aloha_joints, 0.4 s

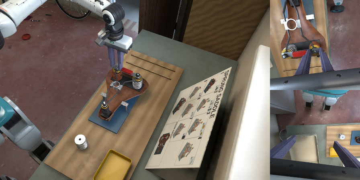R joints 129 14 -90 94 -51 97 -98, 342 -6 389, 0 0 -100, 0 100 0, 128. L joints 70 103 -72 102 94 -88 101, 303 567 163, -1 0 -100, -98 -19 1, 27. Torso joints 383. Base. Camera 746 100 870, -34 47 -81, 79 61 2
[1.221, 1.795, -1.248, 1.785, 1.645, -1.542, 1.761, 0.21, 2.252, 0.249, -1.562, 1.642, -0.896, 1.689, -1.705, 1.00, 0.383, 0.000, 0.000, 0.000]

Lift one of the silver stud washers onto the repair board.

[1.211, 1.797, -1.263, 1.786, 1.640, -1.512, 1.761, 0.09, 2.252, 0.247, -1.563, 1.639, -0.896, 1.689, -1.705, 1.00, 0.383, 0.000, 0.000, 0.000]
